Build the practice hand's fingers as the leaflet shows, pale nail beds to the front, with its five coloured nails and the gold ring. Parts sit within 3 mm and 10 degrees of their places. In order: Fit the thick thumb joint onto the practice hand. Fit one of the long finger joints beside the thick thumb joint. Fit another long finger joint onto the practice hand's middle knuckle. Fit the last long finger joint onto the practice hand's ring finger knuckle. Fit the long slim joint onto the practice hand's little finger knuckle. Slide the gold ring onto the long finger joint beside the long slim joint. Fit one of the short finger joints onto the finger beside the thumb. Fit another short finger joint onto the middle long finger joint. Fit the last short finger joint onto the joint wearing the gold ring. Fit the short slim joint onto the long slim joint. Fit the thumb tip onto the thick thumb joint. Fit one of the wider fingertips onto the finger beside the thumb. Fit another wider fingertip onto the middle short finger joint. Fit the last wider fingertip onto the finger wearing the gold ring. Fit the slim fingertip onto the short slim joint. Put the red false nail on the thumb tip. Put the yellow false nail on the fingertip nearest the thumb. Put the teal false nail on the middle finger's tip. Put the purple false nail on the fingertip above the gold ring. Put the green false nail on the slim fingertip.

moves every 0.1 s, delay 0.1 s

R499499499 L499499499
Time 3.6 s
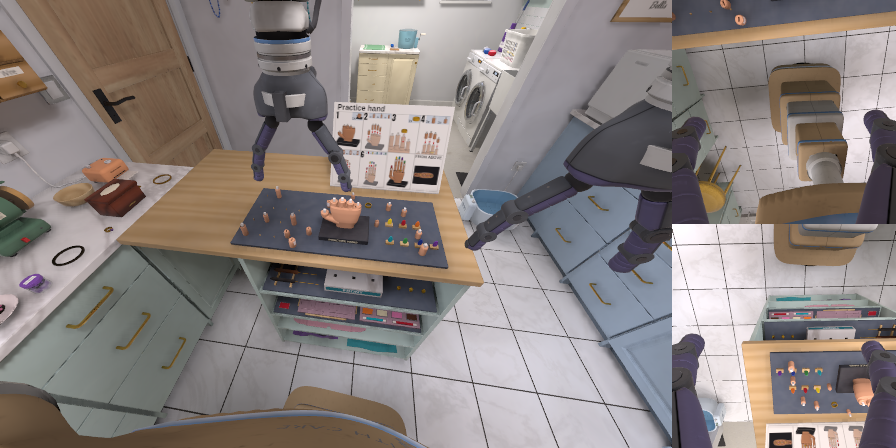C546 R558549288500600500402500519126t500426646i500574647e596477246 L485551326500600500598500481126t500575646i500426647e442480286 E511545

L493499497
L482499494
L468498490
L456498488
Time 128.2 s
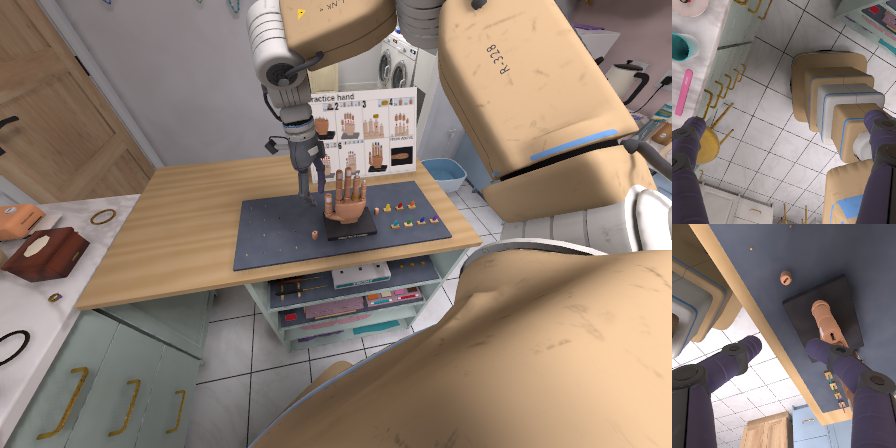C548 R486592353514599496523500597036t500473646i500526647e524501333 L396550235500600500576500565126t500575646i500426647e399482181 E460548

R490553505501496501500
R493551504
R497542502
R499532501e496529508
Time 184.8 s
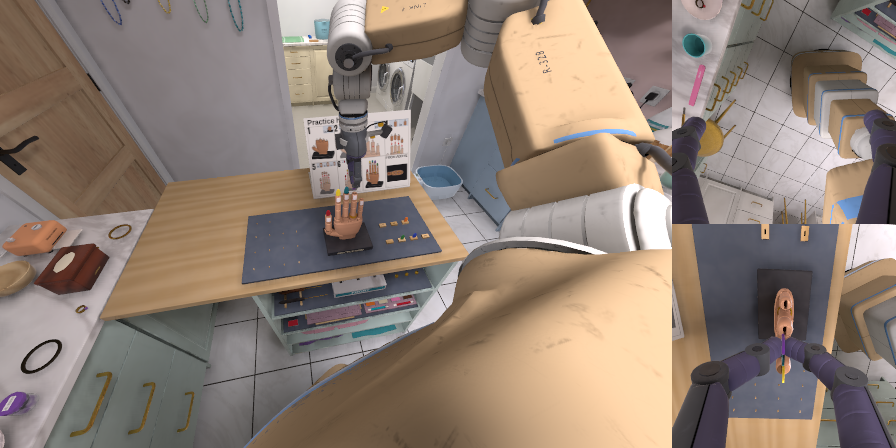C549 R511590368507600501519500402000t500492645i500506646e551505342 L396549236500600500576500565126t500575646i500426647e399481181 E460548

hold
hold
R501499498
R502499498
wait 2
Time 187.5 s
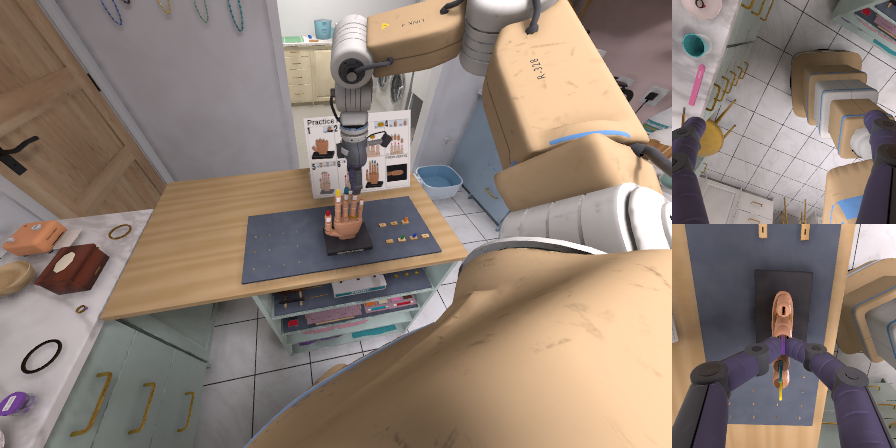C549 R511595368507600501519500402000t500491645i500507646e552508343 L396549236500600500576500565126t500575646i500426647e399481181 E460548

Rt500492500i500509500
Rt500490500i500511500
Rt500494500i500508500
hold
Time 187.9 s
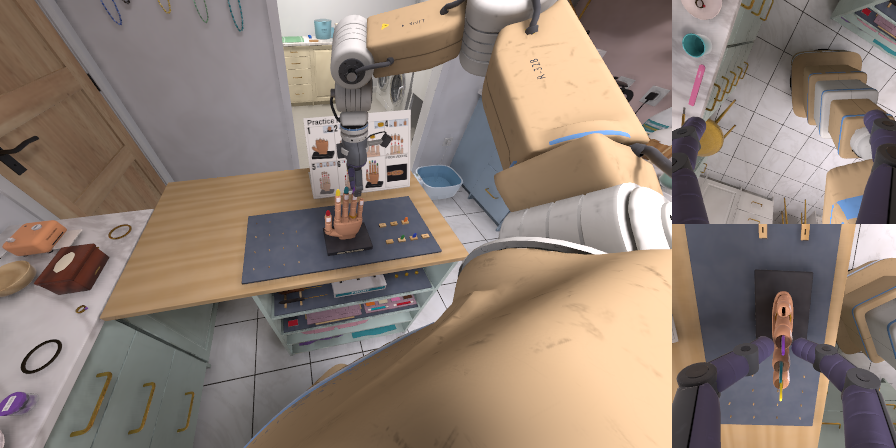C549 R511595368507600501519500402019t500481645i500517646e552508343 L396549236500600500576500565126t500575646i500426647e399481181 E460548

hold
R500497499
R501495499
R503490498
R509493498
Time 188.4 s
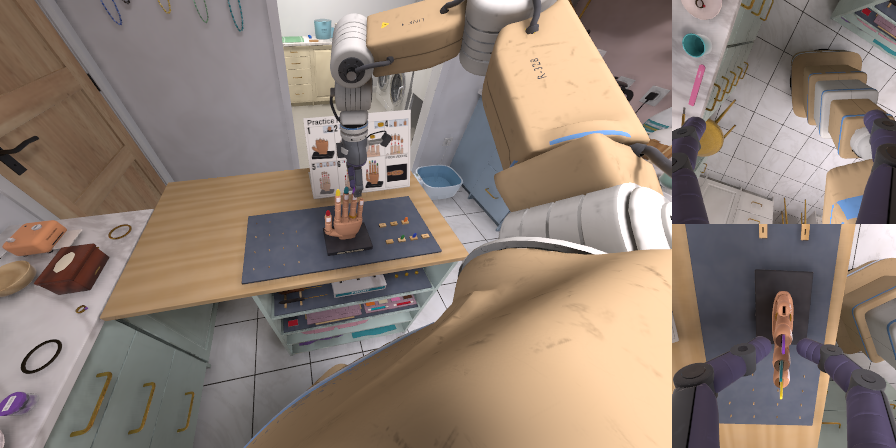C549 R511594368507600501519500402020t500481645i500518646e553507343 L396549236500600500576500565126t500575646i500426647e399481181 E460548

R523507498500500501500
R536522499
R543531499500500502500
R544534499500500502500
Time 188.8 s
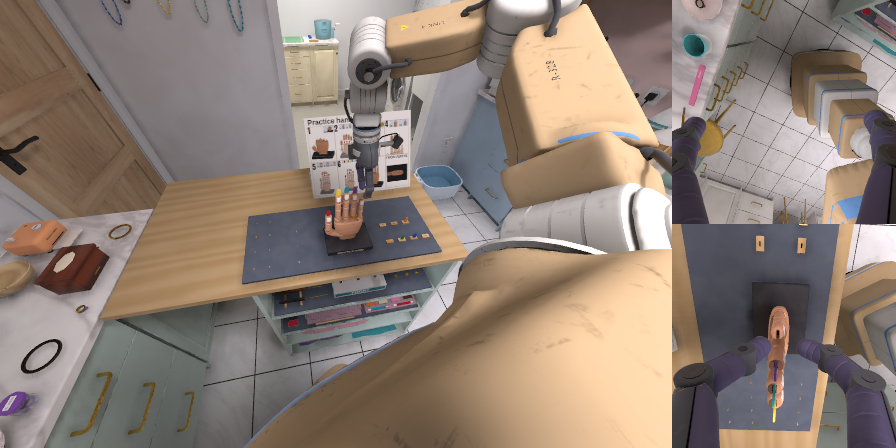C549 R522599368506600501519500402020t500481645i500518646e565513344 L396549236500600500576500565126t500575646i500426647e399481181 E460548

R543535498500500502500
R542536498500499502500e537532496
R540537498500499502500e534534494
R539539498e531534492
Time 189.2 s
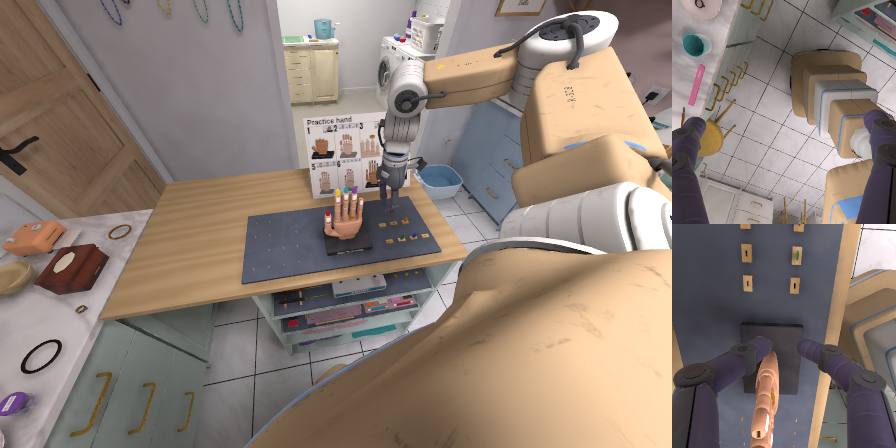C549 R539614368502600500520500402020t500481645i500518646e581525342 L396549236500600500576500565126t500575646i500426647e399481181 E460548

R537540498500500501500e526533491
R532539499500500501500e520527492
R521532499e511520495 Le501500502
R512524498501500501500e504515496
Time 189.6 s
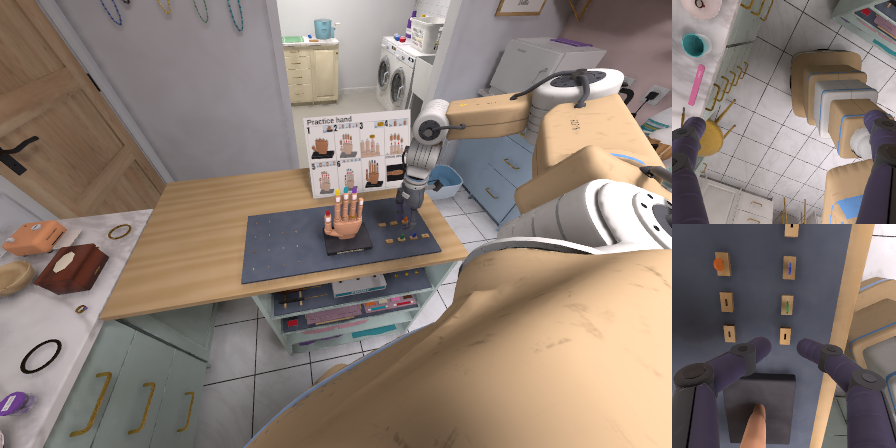C549 R553631368501600499520499402020t500481645i500518646e589537338 L395549236500600500576500565126t500575646i500426647e399481181 E460548

R504511499
R501503499
hold
hold
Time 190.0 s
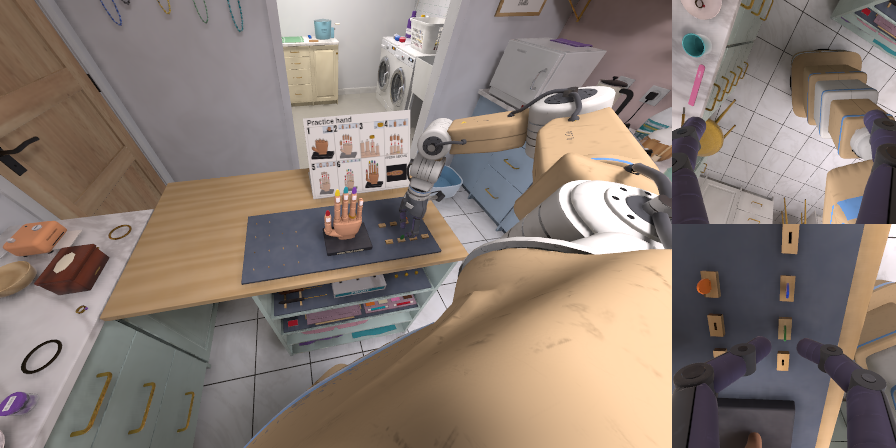C549 R555637368500600500520500402020t500481645i500518646e590539338 L395550236500600500576500565126t500575646i500426647e398482181 E460548

hold
hold
R499498498
hold
hold
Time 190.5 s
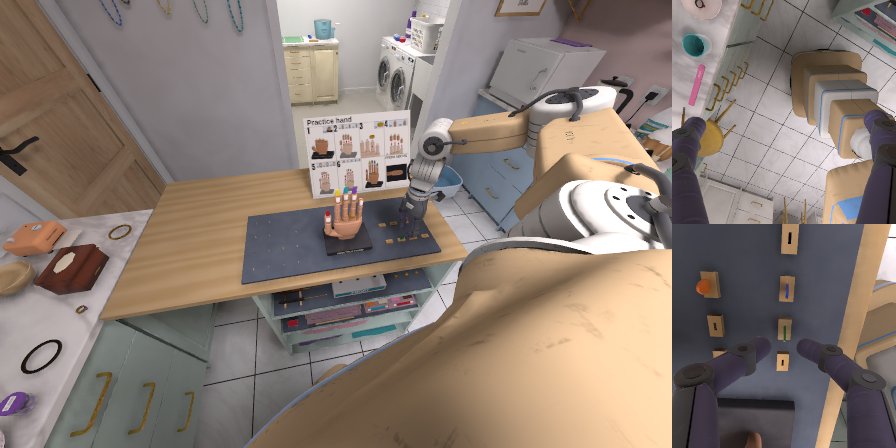C549 R555636368500600500520500402020t500481645i500518646e590539338 L395550236500600500576500565126t500575646i500426647e398481181 E460548

hold
R499505499t500503500i500496500
R498512498
R497514498t500503501i500496501
